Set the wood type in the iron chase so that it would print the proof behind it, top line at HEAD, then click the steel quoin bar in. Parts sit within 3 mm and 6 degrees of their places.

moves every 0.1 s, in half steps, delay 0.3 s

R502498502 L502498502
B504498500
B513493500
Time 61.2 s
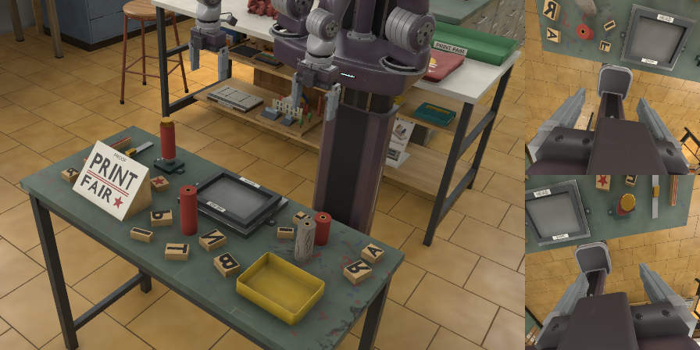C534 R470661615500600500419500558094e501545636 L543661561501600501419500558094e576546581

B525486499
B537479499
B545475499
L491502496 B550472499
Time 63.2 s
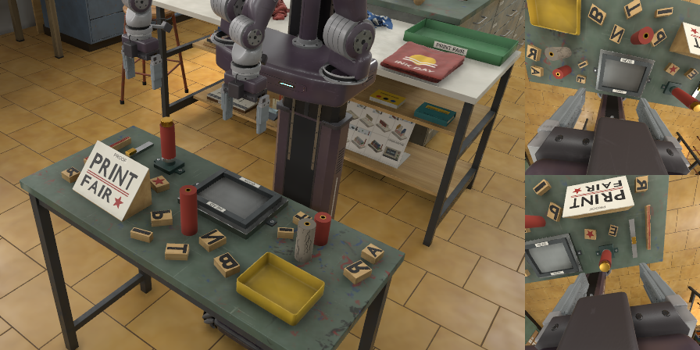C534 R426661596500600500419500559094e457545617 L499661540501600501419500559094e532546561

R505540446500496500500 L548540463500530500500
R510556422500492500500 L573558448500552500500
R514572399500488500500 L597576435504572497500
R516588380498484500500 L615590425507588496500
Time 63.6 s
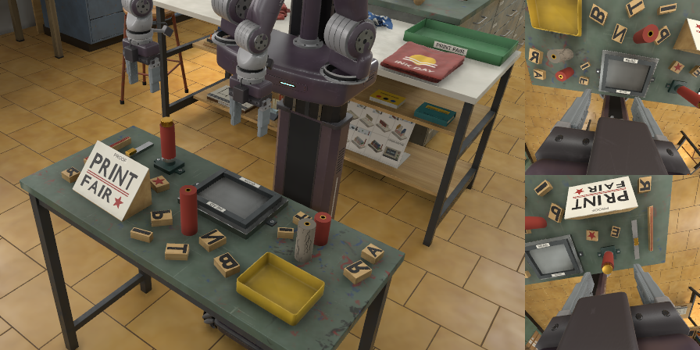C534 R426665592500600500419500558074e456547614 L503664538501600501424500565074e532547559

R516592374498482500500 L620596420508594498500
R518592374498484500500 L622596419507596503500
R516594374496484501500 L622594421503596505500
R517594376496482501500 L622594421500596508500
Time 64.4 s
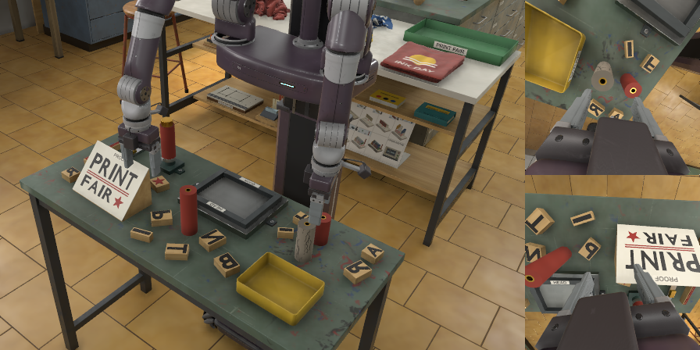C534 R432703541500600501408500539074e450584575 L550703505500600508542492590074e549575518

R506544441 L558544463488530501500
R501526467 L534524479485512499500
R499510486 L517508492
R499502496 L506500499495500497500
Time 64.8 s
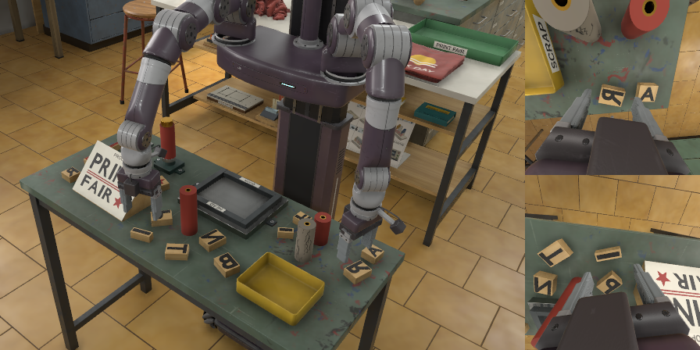C534 R435720518500600501405499532074e454611564 L570720491499600506580497560074e568594507

hold
hold
hold
hold
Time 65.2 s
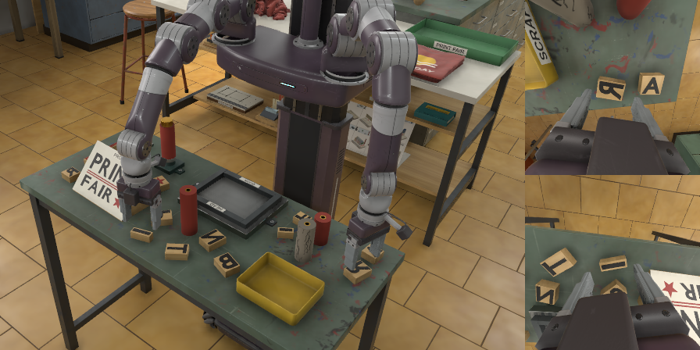C534 R435722515500600500405500532074e455619563 L573723489500600500582500558074e571598507

L498498502
hold
R499498504
R499496506
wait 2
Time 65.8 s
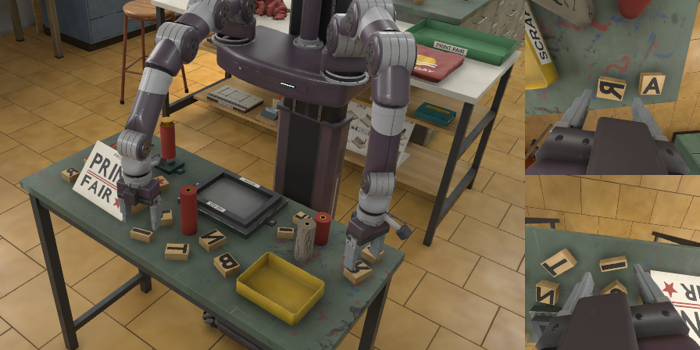C534 R435722515500600500405500532074e455619563 L573723489500600500581500558074e571598507

hold
R498512500
R498526498
R498532500
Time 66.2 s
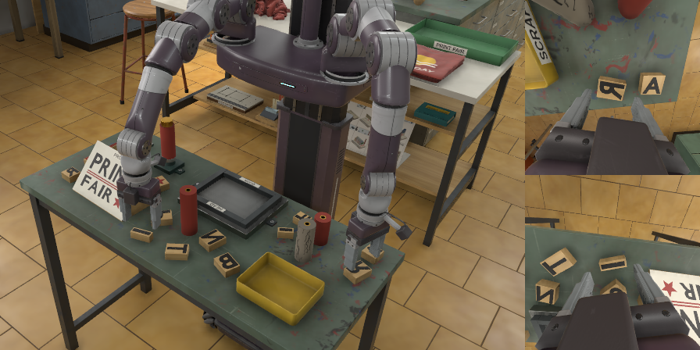C534 R435722515500600500405500532074e455618563 L573723489500600500582500558074e571598507

R500528502500498500500
R500520502
R500510502
R500504502
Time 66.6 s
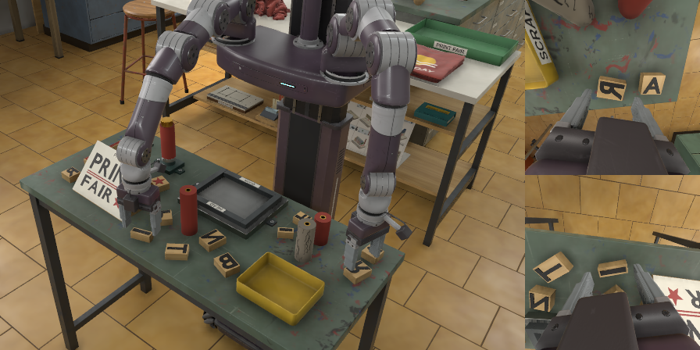C534 R434727515500600500405500532074e455624564 L573723489500600500582500558074e571598507

hold
hold
hold
hold
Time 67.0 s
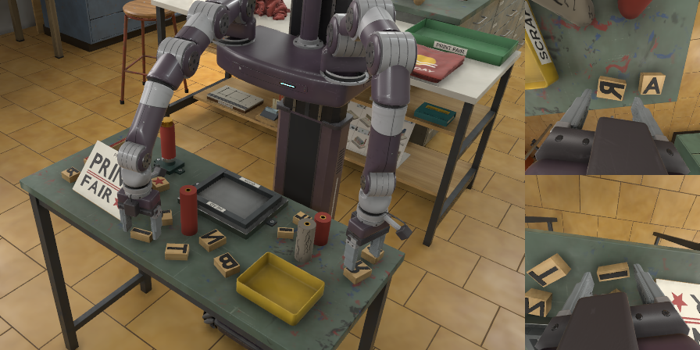C534 R435730515500600500405500531074e456628564 L573723489500600500582500558074e571598507

R499498504500500500460
R499498504500500500460
R500498502500500500460
R500498502500500500490
R500488502500500500490
R499474504498500500490
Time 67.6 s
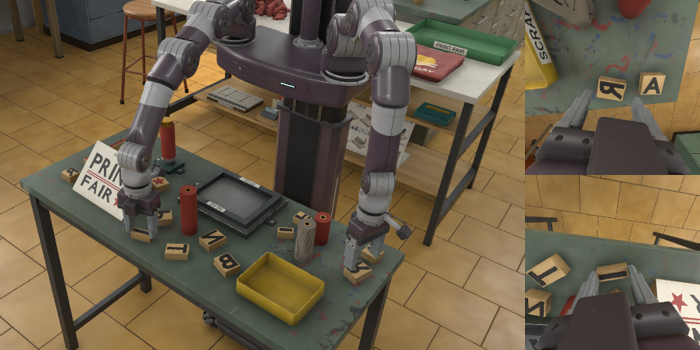C534 R435730515500600500405500531055e456628564 L573723489500600500582500558074e571598507

R502456512
R505438525500498498500
R515442550502488498500
R525464579502470500500
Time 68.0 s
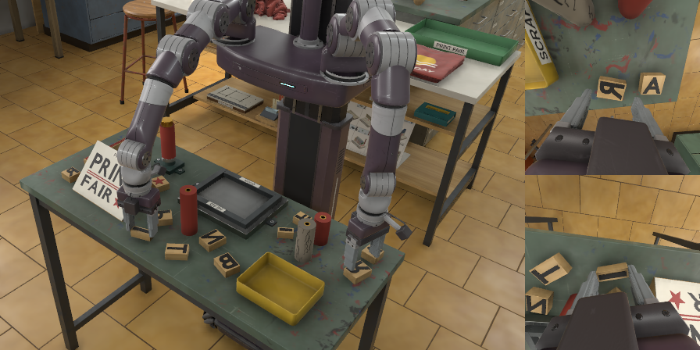C534 R434728515499600500405500531055e456625564 L573723489500600500582500558074e571598507

R541484598502450500500
R559492606502430500500
R578496598502418500500
R593498581502414500500
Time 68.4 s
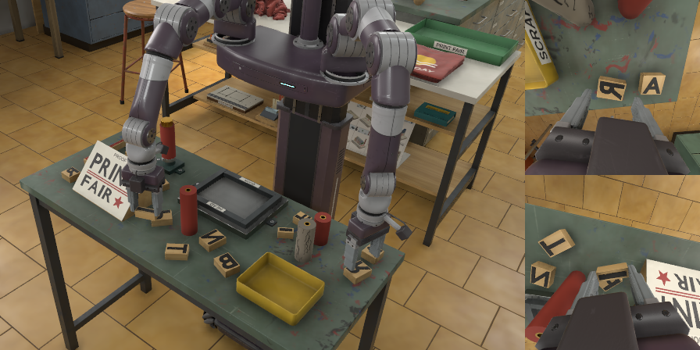C534 R438717525500600499402500520055e455605565 L573723489500600500582500558074e571598507

R607500561502414500500
R618500539502418498500
R621500520502430498500
R611498503500450498500
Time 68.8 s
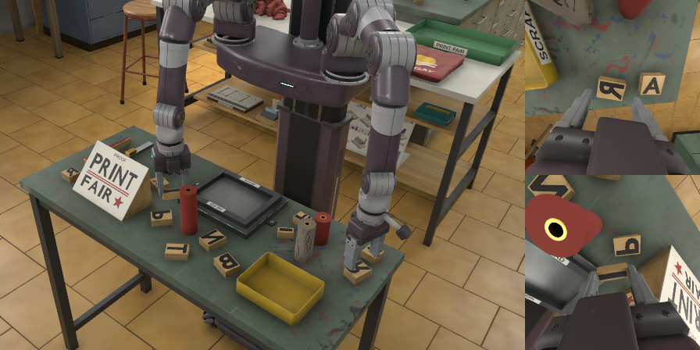C534 R454717545499600499407499463055e462594567 L573723489500600500581500558074e571598507

R589498494500470498500
R562500493
R534500495
R514498497
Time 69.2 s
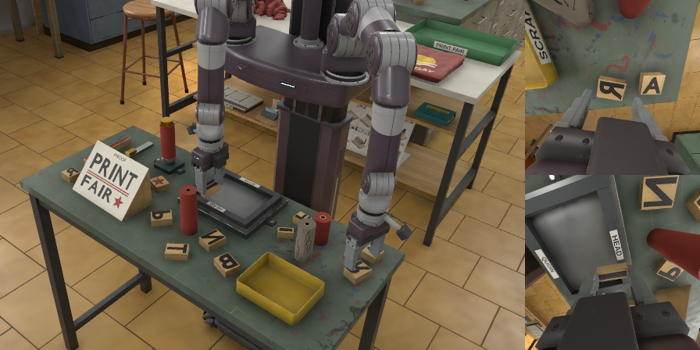C534 R479717549500600500437499423055e480591565 L573723489500600500581500558074e571598507

hold
hold
hold
hold
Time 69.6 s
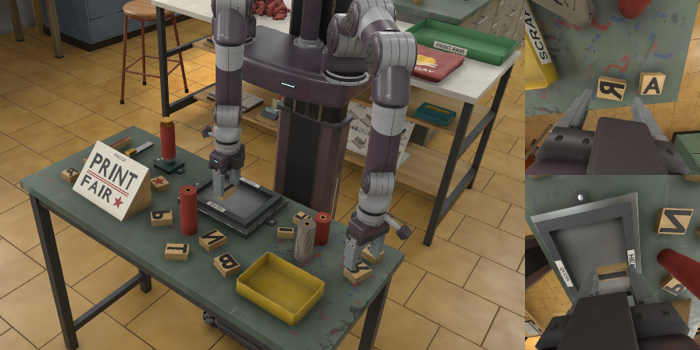C534 R488717548500600500441500419055e487592565 L573723489500600500582500558074e571598507

R502502500 L498512502
R504504497 L496524503
R502506500 L497530505
R500510502 L499530504
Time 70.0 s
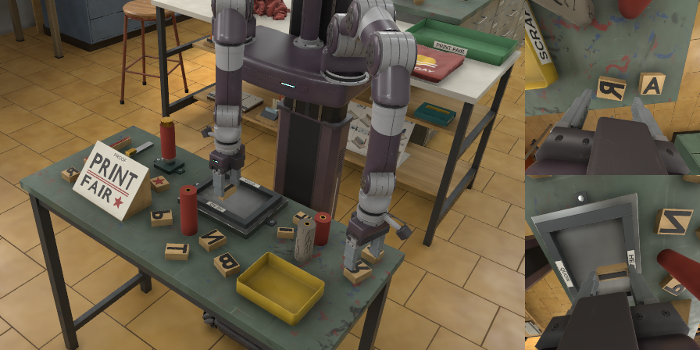C534 R488717547500600500441500419055e487592565 L573723489500600500581500558074e571598507

R500520502 L498522502
R500528502 L498510502
R499526504 L500502502
R498520502
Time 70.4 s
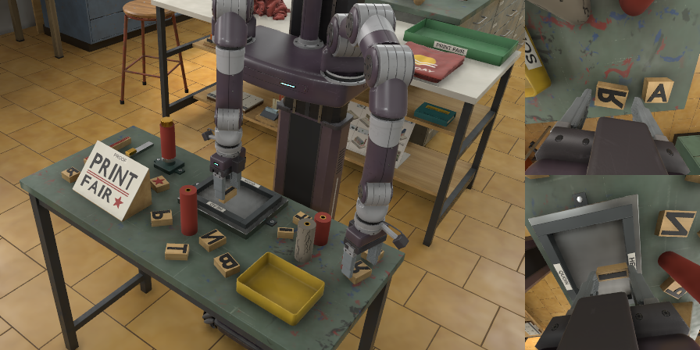C534 R489719547500600500441500419055e488594564 L573730490500600501582499558074e571604506

R500512502
R500504502
R498500502
hold
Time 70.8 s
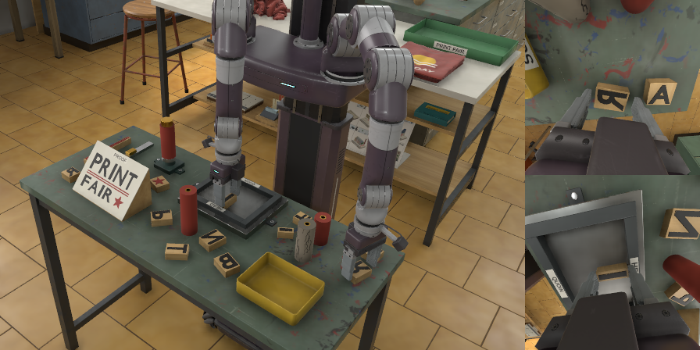C534 R489725547500600500441500419055e488599563 L573731489500600500582500558074e571606505

L498498502
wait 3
L499496504
hold
L499496504
hold
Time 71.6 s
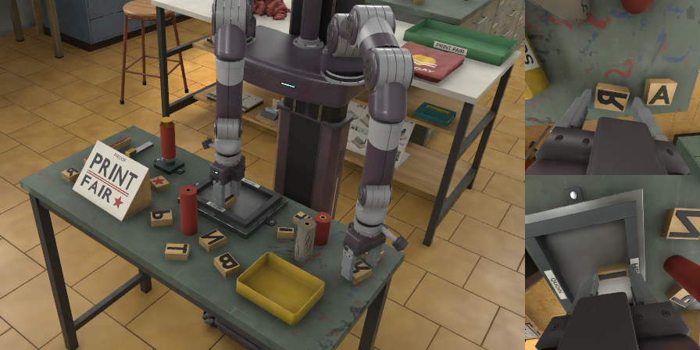C534 R489725547500600500441500419055e488600562 L573731489500600500582500558074e571606505

hold
R500498502500500500519 L500498502500500500460
L500498502500500500460
L500496502500500500460
L500496502500500500490
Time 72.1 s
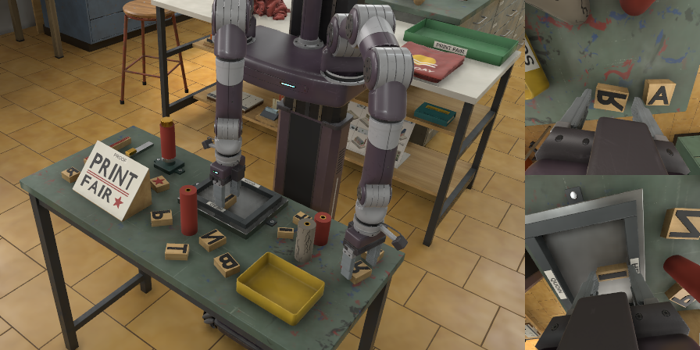C534 R489725547500600500441500419055e488600562 L573731490500600500582500558074e571605506

R500496502 L500494502500500500490
R500484502 L498482502500500500490
R497468505 L496464503
R488458509 L489436508
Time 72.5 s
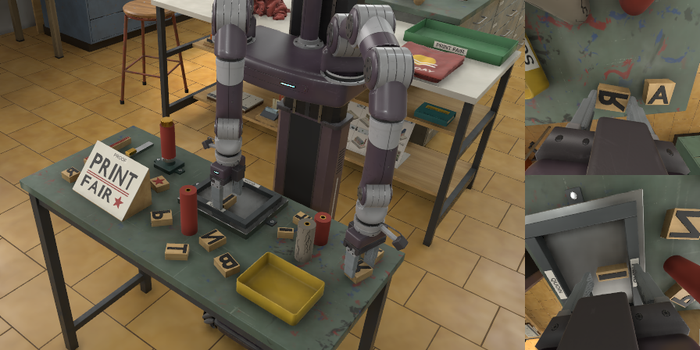C534 R489725547500600500441500419074e488600562 L573731490500600501582499558055e571605506

R475456516 L477410519500498500500
R452472526506500499500 L456394534500496500500
R430490537510500500500 L435394548502494502500
R407498546510498498500 L413408561510492500500
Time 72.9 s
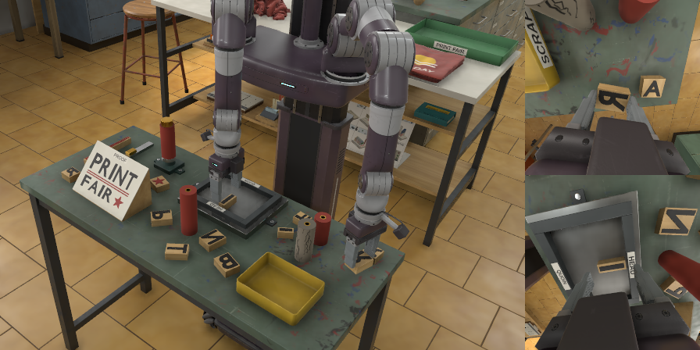C534 R487718548500600500441500419074e487594564 L571720491500600500581500558055e570597507

R391500554507500496500 L398426570516490497500
R386500559504500497500 L391454576515488495500
R390500558500500498500 L392480578511488496500
R402498551496500501500 L392496580505488497500
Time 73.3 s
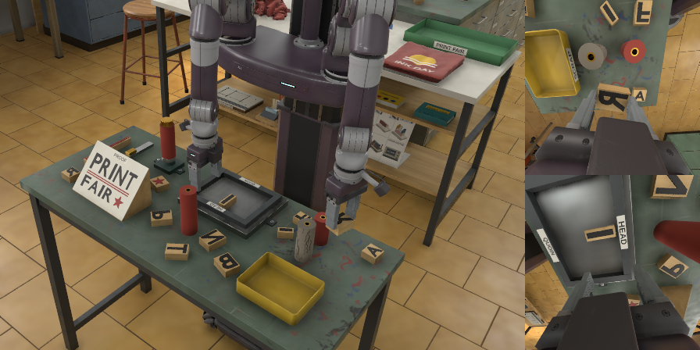C534 R470716556502600506441506419074e474590566 L556699501501600503578497562055e559576516

R421498541495500503500 L394508579502488498500
R445500530493500506500 L392520578497488496500
R465500520491500506500 L392530578497488496500
R484498510495500505500 L392542578498488498500
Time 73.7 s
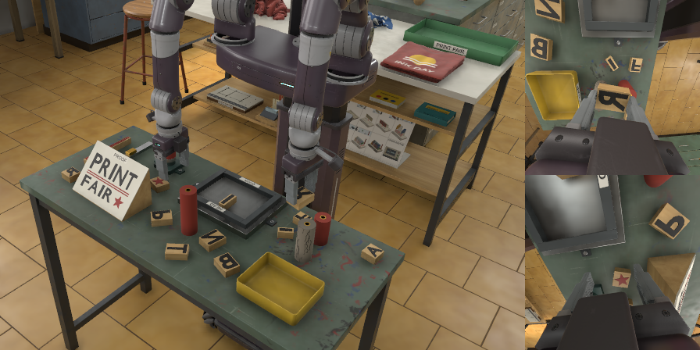C534 R447716567503600505441506419074e453590574 L532695518506599509572490569055e539570525

L394550577498488498500
L396552577496488499500
L399552574496490501500
L410548568497492505500
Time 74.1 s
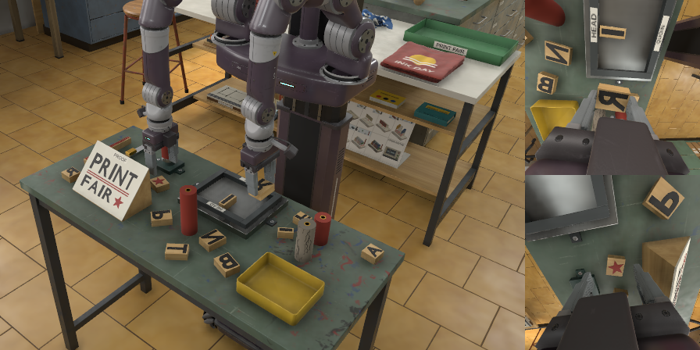C534 R440716570500600500441500419074e446590579 L509703534509599506565489575055e516576537

L426540556495494507500
L449528537495496513500
L470516523495498517500
L488506511
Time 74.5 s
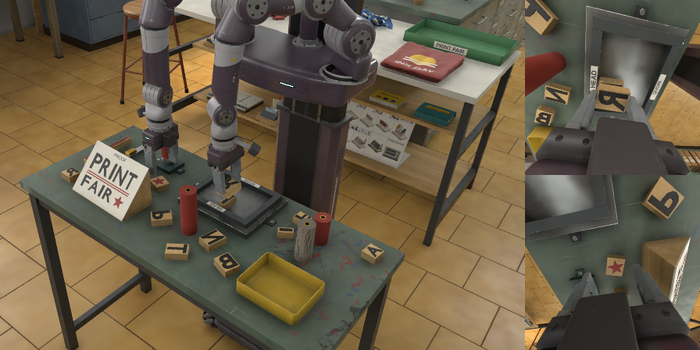C534 R440716570500600500441500419074e447590579 L488714549509600503560492580055e499588552

L499500504499500504500
hold
hold
hold
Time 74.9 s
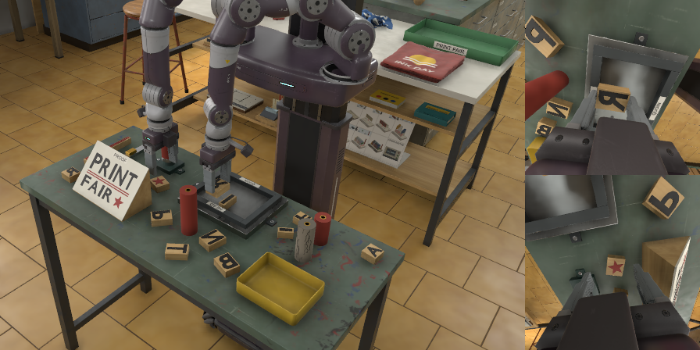C534 R440716570500600500441500419074e447590579 L482717553501600500559499581055e496592558

hold
L502500500
R504500499 L504500499
R506500499 L504500499
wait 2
